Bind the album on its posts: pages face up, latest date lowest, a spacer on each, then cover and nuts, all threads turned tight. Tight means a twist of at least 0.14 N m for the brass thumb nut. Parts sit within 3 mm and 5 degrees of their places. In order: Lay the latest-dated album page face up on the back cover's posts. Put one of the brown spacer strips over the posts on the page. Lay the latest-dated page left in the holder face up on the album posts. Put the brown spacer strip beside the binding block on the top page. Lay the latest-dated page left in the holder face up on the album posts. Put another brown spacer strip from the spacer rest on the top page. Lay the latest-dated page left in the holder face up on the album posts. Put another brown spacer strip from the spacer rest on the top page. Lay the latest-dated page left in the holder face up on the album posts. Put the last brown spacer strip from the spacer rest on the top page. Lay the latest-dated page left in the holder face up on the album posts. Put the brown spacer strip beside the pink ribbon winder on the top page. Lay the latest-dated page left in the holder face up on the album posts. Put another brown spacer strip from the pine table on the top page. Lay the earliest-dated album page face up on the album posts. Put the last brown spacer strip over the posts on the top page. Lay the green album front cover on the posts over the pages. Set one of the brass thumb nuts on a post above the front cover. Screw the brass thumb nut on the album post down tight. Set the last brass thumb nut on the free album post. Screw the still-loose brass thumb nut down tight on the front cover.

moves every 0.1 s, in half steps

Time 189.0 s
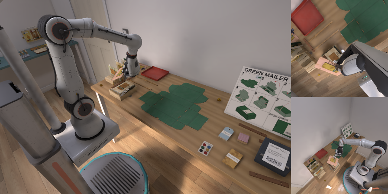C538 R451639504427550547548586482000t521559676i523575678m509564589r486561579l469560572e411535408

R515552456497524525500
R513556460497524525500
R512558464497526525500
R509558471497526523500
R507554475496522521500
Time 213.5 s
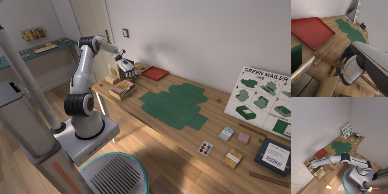C538 R453684556500600500580500440015t524541655i525592656m509562606r486557594l470556585e413576476

hold
hold
R500500498500500498500
R502504498498500496500
R502508498
R502510498498498496500
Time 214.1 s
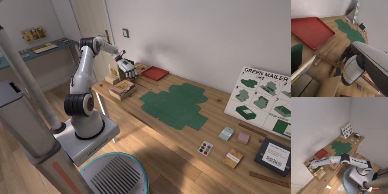C538 R453685555501600499580498441015t524541655i525592656m509562606r486557594l470556585e413577477

R500508496
R500510496500500498500
R502510498
R500510498
R500508498
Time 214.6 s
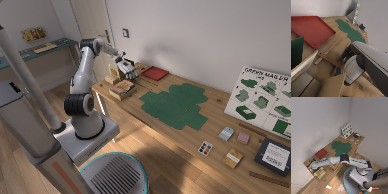C538 R453688555503600498581496441015t524541655i525592656m509562606r486557594l470556585e413579478

R500508498
R500508498
R500510498
R502496496
Rt501499501
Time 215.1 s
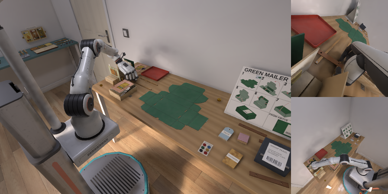C538 R453689555503600498581497441015t524541654i525592656m509562606r486557594l470556585e413580479

hold
hold
R500498498
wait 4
R500502498
Rt500505500i500495500
hold
Ri500495500
